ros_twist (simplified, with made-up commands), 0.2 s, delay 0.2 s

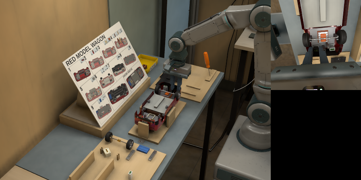R 433 4 101, 2 -1 -100, 100 2 1, 18. Camera -48 1219 983, 40 -72 -57, -88 -48 -2

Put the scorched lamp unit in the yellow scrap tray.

twist: {linear: {x: 0.000, y: 0.000, z: 0.000}, angular: {x: 0.01, y: 0.04, z: 0.00}}
gripper: {position: 0.000}
